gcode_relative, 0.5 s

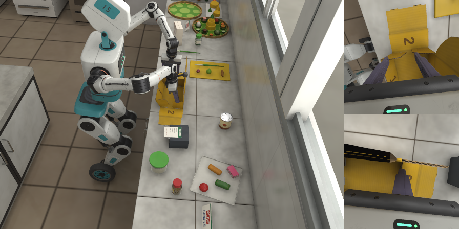R 500 -104 78, 24 -1 -97, -5 -100 0, 0. L 441 126 88, 0 0 -100, 100 -5 0, 81. Base. Camera 478 -1505 1434, 0 69 -73, 100 6 5

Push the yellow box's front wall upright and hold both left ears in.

T2 G91 G1 X31.5 Y-2.2 Z-7.6 A0.0 B0.2 C0.0 S73.5
